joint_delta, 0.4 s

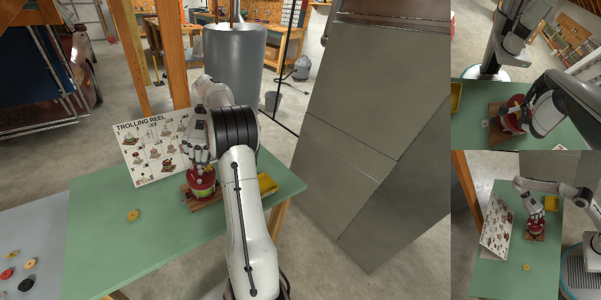R joints 21 34 71 -44 146 143, 535 -151 183, -2 3 -100, -74 67 4, 1, tips 24 49 154, 26 80 157, 9 61 105, -14 57 93, -30 56 84. Torso joints 444. Base. Camera 12 108 722, 64 -43 -63, -56 -83 0

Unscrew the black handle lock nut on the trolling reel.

R409480530279505164499t501507498i501495497m500500492r499500493l500501495 B500500500
